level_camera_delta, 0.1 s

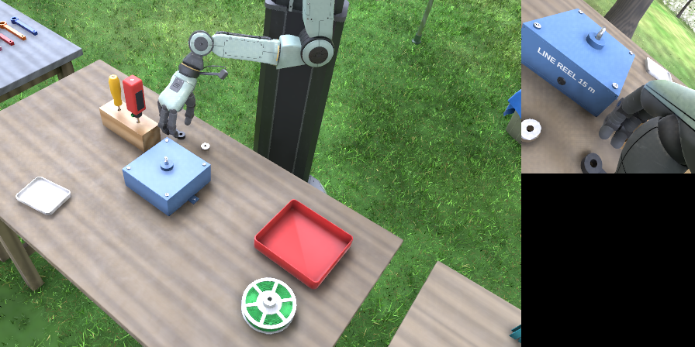R -178 975 1071, 0 100 0, -60 0 -80, 46, tips 19 24 148, 31 89 150, 8 89 150, -14 48 79. Camera 1021, 6 74 67, 100 -7 0

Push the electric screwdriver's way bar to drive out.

R497457514498505501518t500489500i500511500m500511500r500501500
